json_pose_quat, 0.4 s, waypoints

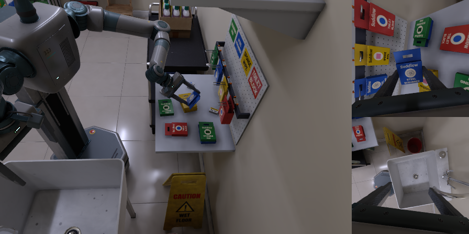R 387 -463 406, 0 0 -100, 0 -100 0, 128. L 710 187 128, 74 26 -63, -47 -48 -74, 78. Base. Camera 803 -638 974, -13 61 -78, 96 28 7
{"right": {"position": [0.387, -0.463, 0.406], "rotation": [0.001, -1.000, 0.000, 0.001], "gripper": 0.128}, "left": {"position": [0.710, 0.187, 0.128], "rotation": [0.310, -0.805, 0.405, -0.302], "gripper": 0.078}, "base": [0.000, 0.000, 0.000]}

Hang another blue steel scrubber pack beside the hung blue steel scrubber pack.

{"left": {"position": [0.716, 0.231, 0.154], "rotation": [0.235, -0.841, 0.102, -0.476], "gripper": 0.075}}
